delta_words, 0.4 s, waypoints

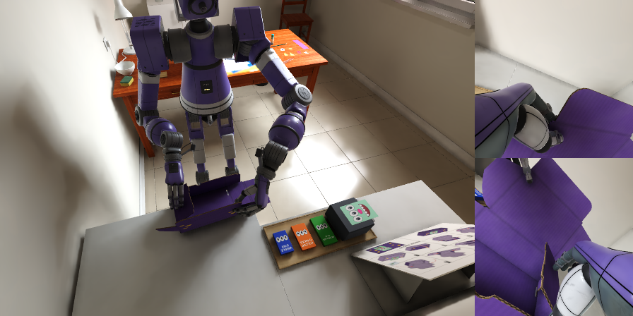R -231 755 476, -5 93 -37, 23 -35 -91, 96, tips 15 -9 123, 21 96 126, 4 107 125, -13 107 122. L -9 657 368, -85 48 -23, -39 -27 88, 0, tips 15 -39 124, 22 -51 125, 4 -51 125, -13 -50 123. Base. Camera 1644, -1 75 67, 100 1 0

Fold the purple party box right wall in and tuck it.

R down 1 tipaway 0 close 4t501501500i500496501m500500500r500500500 L left 19 up 9 away 50 tipnear 9 cw 3 tipright 4t503471486i497518491m500508496r502508496 B500500500
